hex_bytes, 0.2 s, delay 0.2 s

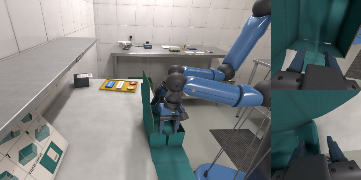R 119 463 758, -41 91 -5, -10 1 99, 58. L 152 447 543, -2 100 0, 100 2 9, 53. Base. Camera 1387, 1 43 90, 100 -3 0

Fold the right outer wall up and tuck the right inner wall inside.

7778058C76C97ED7FB6B78008008008008008006B4800800800
